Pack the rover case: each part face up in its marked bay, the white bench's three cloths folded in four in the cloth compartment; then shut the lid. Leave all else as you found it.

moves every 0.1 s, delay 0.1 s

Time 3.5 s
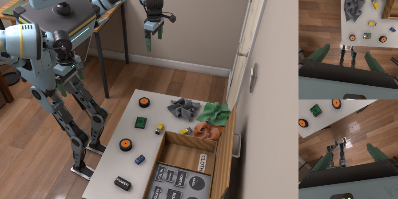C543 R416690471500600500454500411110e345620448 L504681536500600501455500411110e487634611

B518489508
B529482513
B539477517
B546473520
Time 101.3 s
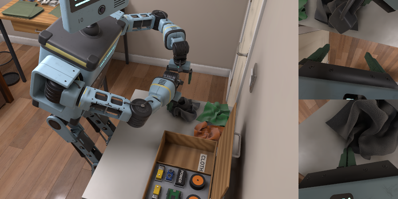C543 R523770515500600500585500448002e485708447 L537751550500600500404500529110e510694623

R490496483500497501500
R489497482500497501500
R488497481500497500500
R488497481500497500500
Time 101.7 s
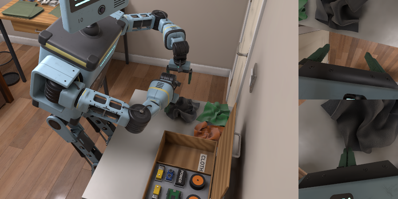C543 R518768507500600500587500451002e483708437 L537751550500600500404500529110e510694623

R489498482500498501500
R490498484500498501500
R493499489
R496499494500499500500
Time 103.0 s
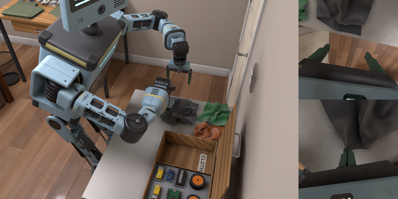C543 R513767499500600500589500455002e480709428 L536752550500600500405500532095e510694622

L492507492500510500460
L491508491500512500460
L491508491500513500462
L490508490500513500500
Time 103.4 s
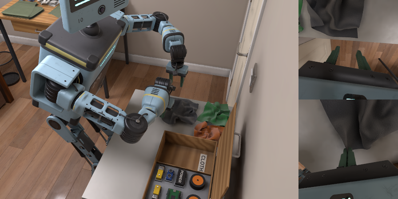C543 R513767499500600500589500455002e480709428 L532755546500600500412500548037e511696620

L490508490500513500500
L490508490500513500500
L491509491500512500500
L493512492500510500500
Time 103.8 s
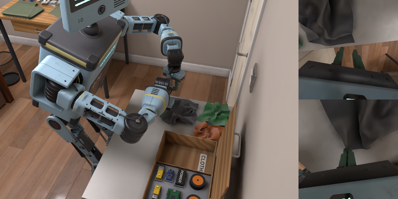C543 R513767499500600500589500455002e480709428 L528759542500600500423500564028e513698617

L495514495500507500500
L497516498
L499517499500501500500
L501513500
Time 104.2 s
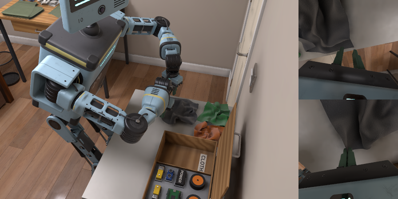C543 R513767499500600500589500455002e480709428 L527765540500600500428500569028e513702615

L500508500
L500504500
hold
hold
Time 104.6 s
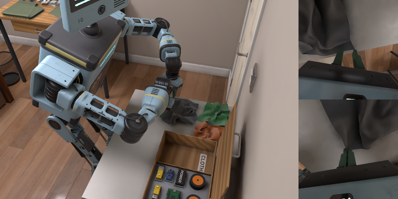C543 R513767499500600500589500455002e480709428 L527768540500600500428500569028e512703615

hold
L500501500
L501503500
L502505501
L501506501
L500506501
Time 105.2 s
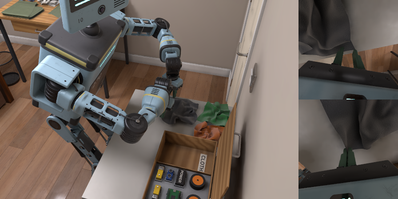C543 R513767499500600500589500455002e480709428 L527769540500600500428500569028e512703615

L500505500
L500505500
L500504500
L500504499
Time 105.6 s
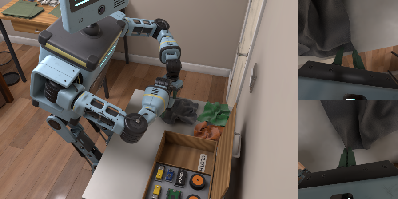C543 R513767499500600500589500455002e480709428 L527772541500600500428500569028e512704615

L500503499
L500503500
L500504500
L500504500
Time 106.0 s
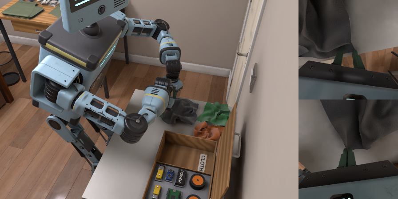C543 R513767499500600500589500455002e480709428 L527773540500600500428500569028e512705615

L500503500
hold
hold
L500500500
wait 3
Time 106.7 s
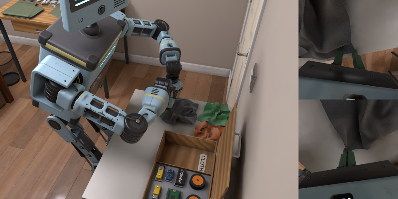C543 R513767499500600500589500455002e480709428 L527774540500600500428500569028e512705615

hold
hold
L500501500
L500502500
L500503500500500500493
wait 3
L500503501500500500495
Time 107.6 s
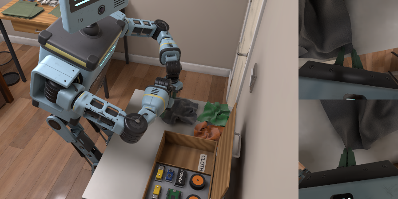C543 R513767499500600500589500455002e480709428 L527774540500600500428500569021e512705615

hold
hold
hold
L500503500500500500494
hold
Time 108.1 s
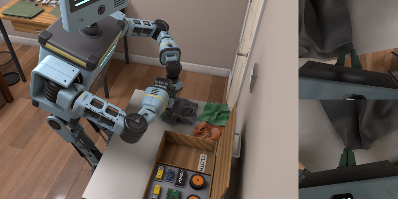C543 R513767499500600500589500455002e480709428 L527774540500600500428500569012e511705615

hold
hold
L500503501500500500496
hold
hold
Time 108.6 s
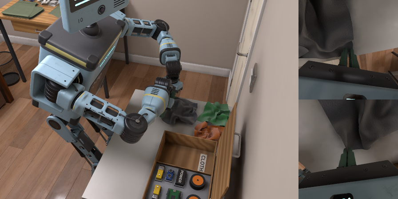C543 R513767499500600500589500455002e480709428 L527774540500600500428500569007e511705615

hold
L500503500500500501497
hold
L499503501500500500506
hold
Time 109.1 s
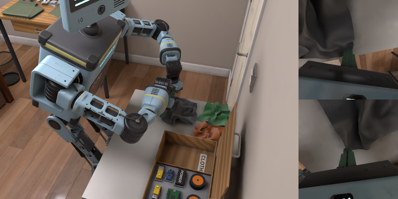C543 R513767499500600500589500455002e480709428 L527774540500600500428500569000e511705615

hold
hold
hold
hold
hold
hold
hold
hold
hold
hold
hold
hold
hold
hold
hold
hold
hold
hold
hold
hold
hold
hold
hold
hold
hold
L500504500
hold
L500503501
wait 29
L500502501
L499499501
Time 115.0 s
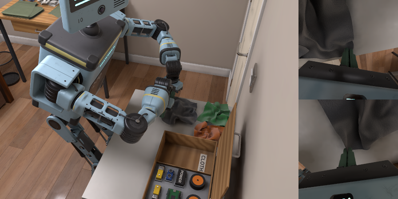C543 R513767499500600500589500455002e480709428 L527774540500600499428500569002e511705615

L500496500
L500492500500500500495
L500491500
L500494500
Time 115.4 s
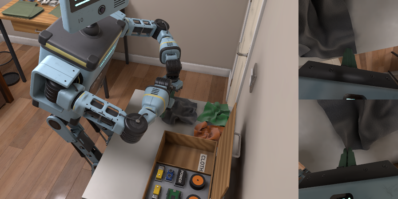C543 R513767499500600500589500455002e480709428 L527771540500600500428500569000e512704615

L500497500
hold
hold
hold
L502500500500500500540
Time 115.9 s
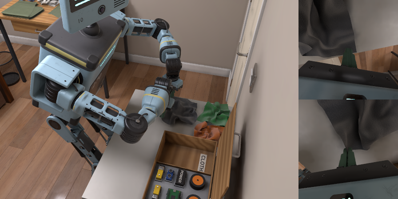C543 R513767499500600500589500455002e480709428 L527770540500600500428500569000e512704615

L504501500500500500540
L503502500500500500540
L502503500500500500530
L501504500
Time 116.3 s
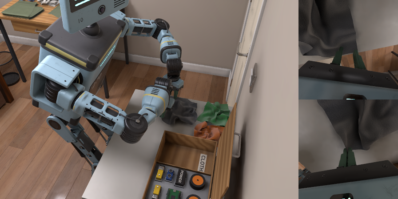C543 R513767499500600500589500455002e480709428 L528771540500600500428500569046e512704615

L501505500
L500505500
L500504500
L500503500
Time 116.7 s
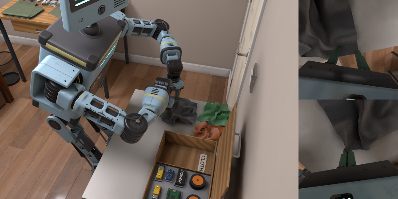C543 R513767499500600500589500455002e480709428 L529773540500600500428500569047e512705615

hold
hold
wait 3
L500502500
L500503500
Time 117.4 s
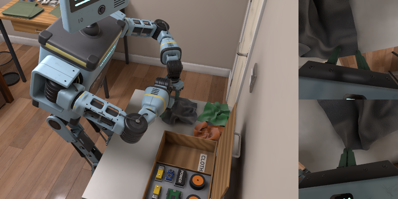C543 R513767499500600500589500455002e480709428 L529774540500600500428500569047e512705615

L500503500
L500503500
L500504500
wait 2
L500503500500500500500
L500503500501500501500
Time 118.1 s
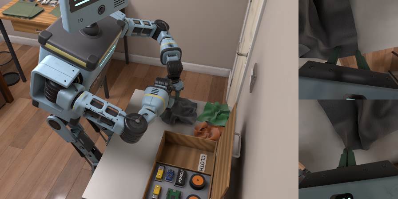C543 R513767499500600500589500455002e480709428 L529774540499600500428500569048e512705614

hold
hold
hold
hold
hold
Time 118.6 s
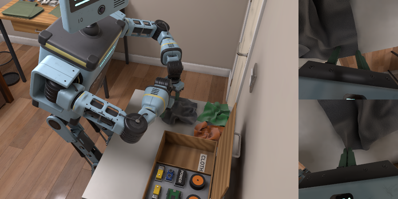C543 R513767499500600500589500455002e480709428 L529774540499600501428499569047e512705614

hold
L500503501500499500492
hold
L499503500500500500490
hold
L500503500500500500503
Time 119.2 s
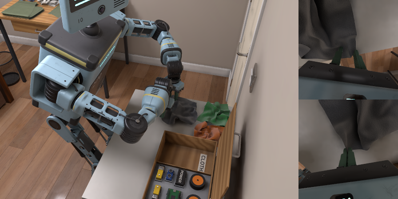C543 R513767499500600500589500455002e480709428 L529774540499600501428499569033e512705614

hold
L500503501500500501492
hold
L500503500500500500500
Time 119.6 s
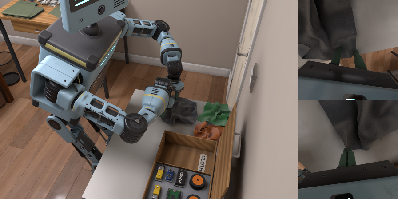C543 R513767499500600500589500455002e480709428 L529774540499600501428499569028e512705614

hold
L499503501500500500495
hold
hold
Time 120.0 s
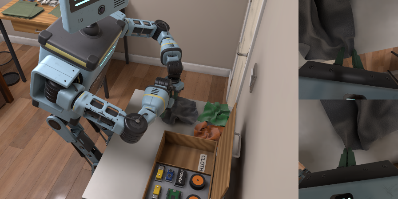C543 R513767499500600500589500455002e480709428 L529774540499600501428499569023e512705614

L500504500
hold
hold
L500503500500500500491
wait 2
L500502501500500500503
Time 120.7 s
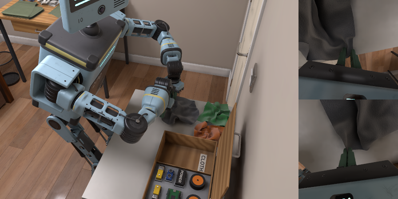C543 R513767499500600500589500455002e480709428 L529774540499600501428499569014e512706614

L500502501500500500496
L500503500
hold
hold
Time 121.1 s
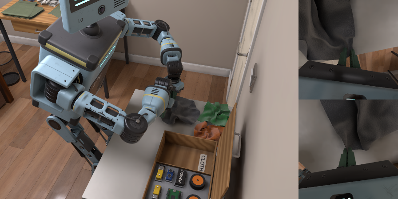C543 R513767499500600500589500455002e480709428 L529774540499600501428499569011e512706614

L500503500500500501494
L500503500500500501494
L500503501
hold
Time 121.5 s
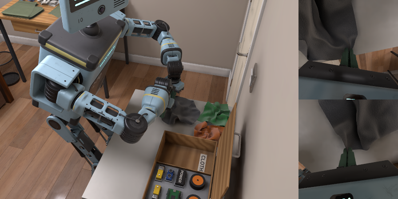C543 R513767499500600500589500455002e480709428 L529774540499600501428498569003e512706614

L500502501
hold
L500503500
hold
hold
hold
hold
hold
L500502501
hold
L500503500
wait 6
L500502501
hold
L500503500
hold
hold
hold
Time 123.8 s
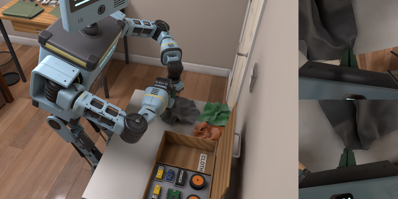C543 R513767499500600500589500455002e480709428 L529774540499600501428498569003e512706614

hold
hold
L500502500
hold
hold
L500503500
hold
hold
hold
hold
hold
L500502500
hold
hold
L500503501
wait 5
L500502500
hold
L500503500
hold
hold
R500499500 L500500500
R500498499 L499497500
R500496499 L499491500
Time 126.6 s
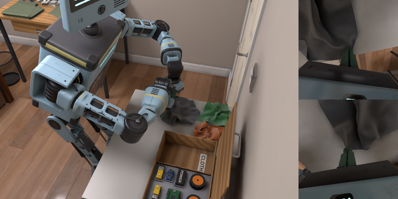C543 R513766499500600500589500455002e480708428 L528774540498600501428498569003e512705614

R499495498 L498485500
R499491497 L497480499500499500500
R498487496500499500500 L496476498500497500500
R497481496500498500500 L495472497500495499500
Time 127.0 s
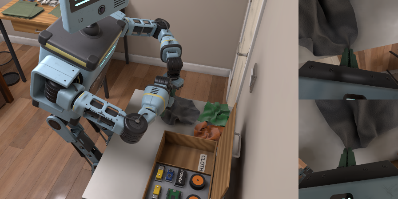C543 R512762497500600500589500455002e481707426 L527765540499600501426499568003e513702615

R495475495500498500500 L493469496500493500500
R494469493500497500500 L492466495500491500500
R493465492500497501500 L491464494500489500500
R493464492500497501500 L490463493499489500500
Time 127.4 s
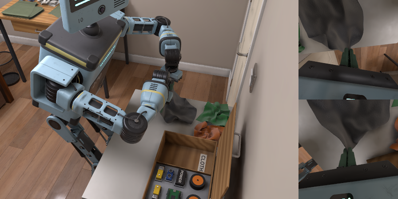C543 R509749494500600501591500459002e481701422 L524750538500600500418499557003e515698614

R492464492499496500500 L489464493499489500500e507485495
R489466492499496500500 L487466493500490500500
R486466491500497500500e501473488 L485466493500491500500
R483467490500497500500e500467485 L482467492500492500500e509484489
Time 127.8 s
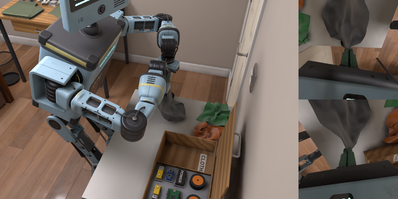C543 R505733491501600500593499464002e482692418 L518734535500600499410501544003e518692611

R482468490500496501500e498465485 L480468491500493500500e510475487
R480468490500497501500e496465486 L479469490500494501500e510471486
R480469490500497501500e495473488 L479470491500494501500e508469487
R482473491500497500500e495482490 L481473492500494501500e506474487
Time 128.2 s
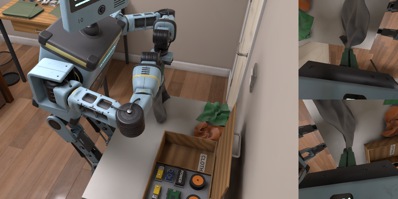C543 R496719486500600500595500469002e480677412 L509720531501600500406501534003e522680606

R485477492500498500500e494480491 L484477493500495500500
R490484494500498501500e495480493 L490484495500497500500
R494490497e496483495 L494490497
R497496499 L497496499500499501500
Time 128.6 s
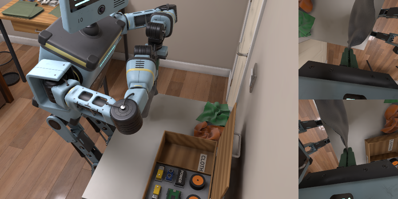C543 R491712484500600500596500471002e478670408 L504713528500600500404501529003e524674601

L499497499
R500500500
hold
hold
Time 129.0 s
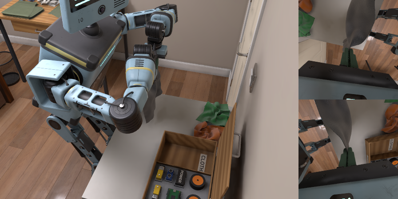C543 R491711484500600500596500471002e478669408 L504712528500600499404500528003e524674601

hold
hold
hold
hold
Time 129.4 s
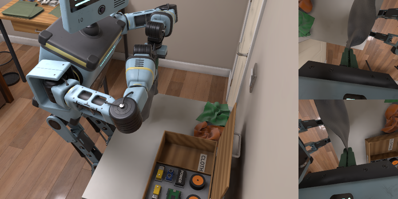C543 R491711484500600500596500471002e478669408 L504712528500600499404500529003e524674601

hold
hold
hold
hold
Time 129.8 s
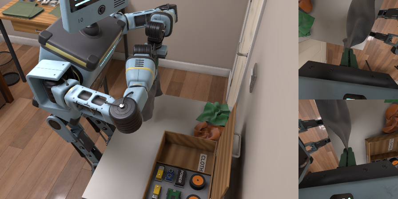C543 R491711484500600500596500471002e478669408 L504712528500600499404500529003e524674601

hold
hold
hold
hold
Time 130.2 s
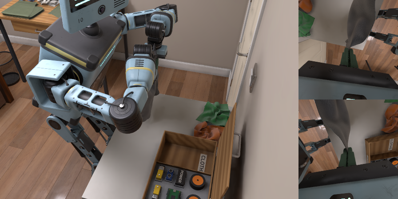C543 R491711484500600500596500471002e478669408 L504712528500600499404500529003e524674601

hold
hold
hold
hold
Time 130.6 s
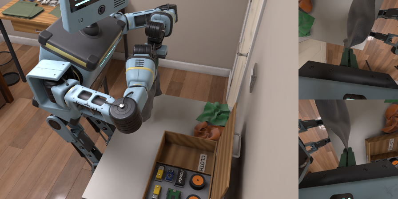C543 R491711484500600500596500471002e478669408 L504712528500600499404500529003e524674601

hold
hold
hold
hold
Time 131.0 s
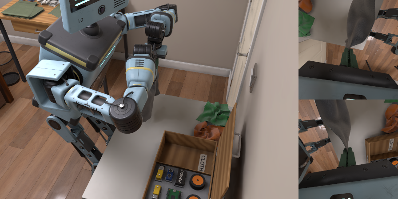C543 R491711484500600500596500471002e478669408 L504712528500600499404500529003e524674601

hold
hold
hold
hold
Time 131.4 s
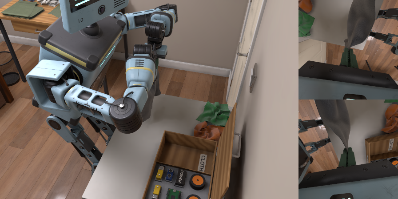C543 R491711484500600500596500471002e478669408 L504712528500600499404500529003e524674601

hold
hold
hold
hold
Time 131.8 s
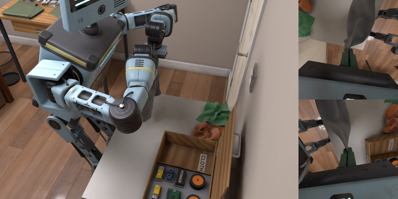C543 R491711484500600500596500471002e478669408 L504712528500600499404500529003e524674601

hold
hold
hold
hold
